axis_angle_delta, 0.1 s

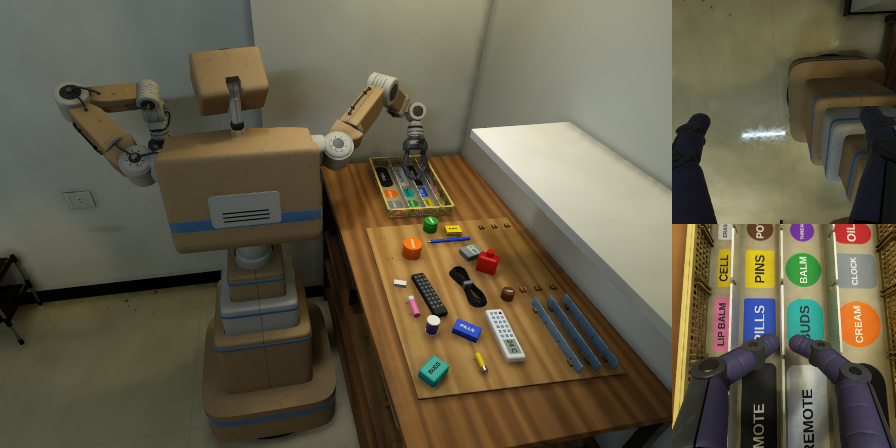R 213 -613 56, -55 10 -83, 11 99 4, 8, tips 0 -12 146, 0 12 147. L 307 270 95, 0 0 -100, 0 -100 0, 126, tips 0 75 146, 0 -74 147. Base. Camera -1102 -66 882, 78 -15 -60, -18 -98 1

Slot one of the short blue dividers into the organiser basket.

right position: 0.0 0.0 0.0; gripper: 1.3; thumb: 0.0 -0.4 0.0; index: 0.0 0.4 0.0
left position: 0.0 0.0 0.0; rotation: -0.25 -0.97 0.04 0.1
